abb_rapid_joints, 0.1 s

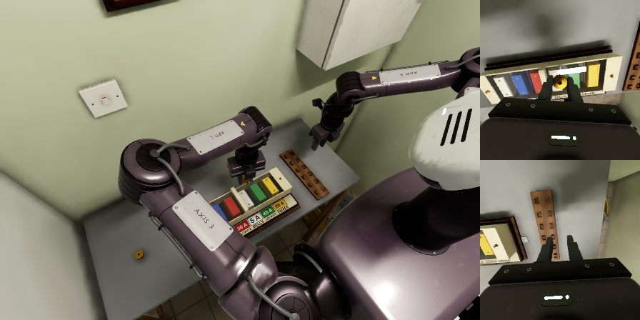R joints 120 57 -130 118 -68 5 -33, 430 -266 993, 6 0 -100, 0 -100 0, 28. L joints 108 20 -113 104 -70 12 -20, 439 52 995, 0 0 -100, -22 -97 0, 27. Torso joints 791. Base. Camera 83 298 1734, 48 -30 -82, -51 -86 2
T_ROB_R: MoveAbsJ [120.4,57.0,-130.0,118.1,-68.4,5.0,-33.2], vmax, fine, tool0;
T_ROB_R: g_MoveTo 27.6;
T_ROB_L: MoveAbsJ [107.6,20.3,-112.9,104.5,-69.9,11.7,-20.0], vmax, fine, tool0;
T_ROB_L: g_MoveTo 26.9;
Set_torso [791.0];
Set_base [0.0,0.0,0.0];

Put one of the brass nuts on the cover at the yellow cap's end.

T_ROB_R: MoveAbsJ [121.7,61.7,-132.2,113.1,-71.1,7.0,-42.8], vmax, fine, tool0;
T_ROB_L: MoveAbsJ [106.5,12.5,-109.0,101.3,-71.9,12.7,-9.8], vmax, fine, tool0;
T_ROB_L: g_MoveTo 17.3;
Set_base [0.0,-0.1,0.0];
